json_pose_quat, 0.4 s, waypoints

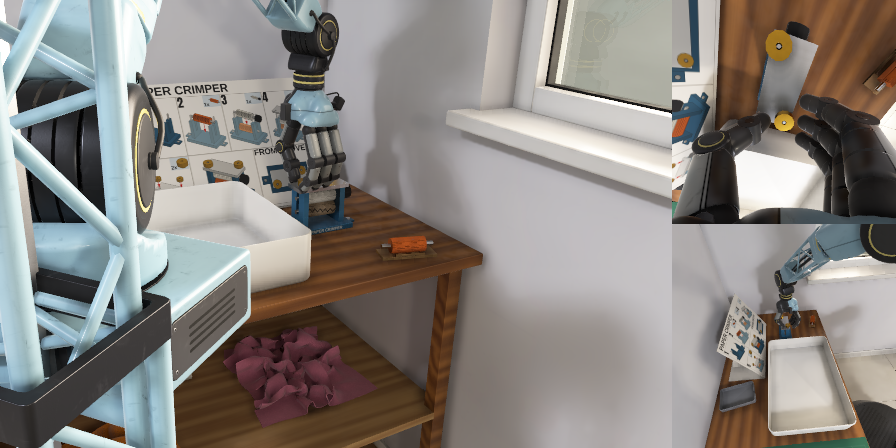R 808 87 122, -1 1 -100, -40 -92 0, 36, tips 0 -31 176, 30 28 178, 0 29 178, -30 28 178. Camera -387 -409 522, 88 31 -36, 35 -94 4
{"arm": {"position": [0.808, 0.087, 0.122], "rotation": [0.002, -0.979, 0.205, 0.006], "gripper": 0.036, "thumb": [0.000, -0.031, 0.176], "index": [0.030, 0.028, 0.178], "middle": [0.000, 0.029, 0.178], "ring": [-0.030, 0.028, 0.178]}}

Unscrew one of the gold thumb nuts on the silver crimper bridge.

{"arm": {"position": [0.808, 0.087, 0.120], "rotation": [-0.004, -0.871, 0.491, 0.004], "gripper": 0.027, "thumb": [0.000, -0.026, 0.176], "index": [0.030, 0.023, 0.178], "middle": [0.000, 0.025, 0.178], "ring": [-0.030, 0.023, 0.178]}}
